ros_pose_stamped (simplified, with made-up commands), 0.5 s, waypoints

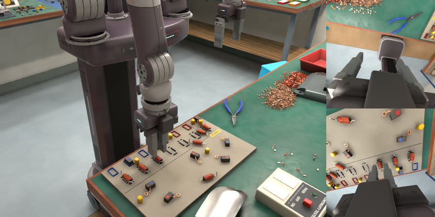R 411 -232 54, 0 0 -100, -10 -99 0, 19. L 288 215 202, -1 0 -100, 0 -100 0, 94. Base. Camera 819 -596 526, -61 58 -54, 69 72 -1
right_pose: {position: {x: 0.4110, y: -0.2316, z: 0.0545}, orientation: {x: 0.999, y: -0.051, z: 0.000, w: 0.000}}
right_gripper: {position: 0.0194}
left_pose: {position: {x: 0.2879, y: 0.2155, z: 0.2020}, orientation: {x: 1.000, y: 0.000, z: -0.003, w: 0.002}}
left_gripper: {position: 0.0940}
base: {forward: 0.0000, left: 0.0000, turn_left: 0.000}

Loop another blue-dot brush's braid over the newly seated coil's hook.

right_pose: {position: {x: 0.4369, y: -0.2605, z: 0.0619}, orientation: {x: 0.914, y: -0.406, z: -0.001, w: 0.000}}
left_pose: {position: {x: 0.2889, y: 0.2149, z: 0.2018}, orientation: {x: 1.000, y: 0.000, z: 0.001, w: 0.000}}
base: {forward: -0.0002, left: -0.0002, turn_left: 0.000}
